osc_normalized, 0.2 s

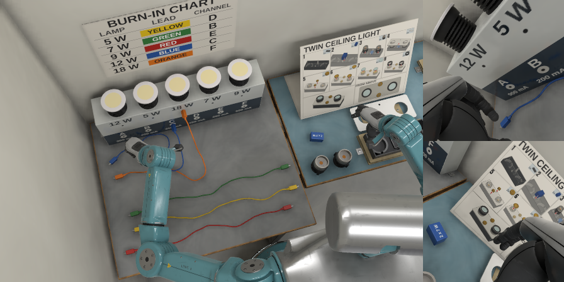R 443 -271 154, -8 0 -100, 100 0 -8, 96, tips 15 -12 123, 21 106 124, 4 106 125. L 568 473 113, -3 21 -98, -85 -52 -8, 18, tips 15 -24 124, 15 -70 125, 6 -43 74. Base. Camera 63 342 1445, 35 -9 -93, -27 -96 -1

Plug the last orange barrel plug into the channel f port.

[0.000, 0.000, 0.000, 0.000, 0.000, 0.000, -1.00, 0.000, 0.000, 0.000, 0.000, 0.000, 0.000, 0.000, 0.000, 0.000, -0.012, 0.100, -0.039, 0.160, 0.067, -0.156, 0.63, 0.000, 0.000, 0.000, 0.000, 0.000, 0.000, 0.000, 0.000, 0.000, 0.000, 0.000, 0.000]
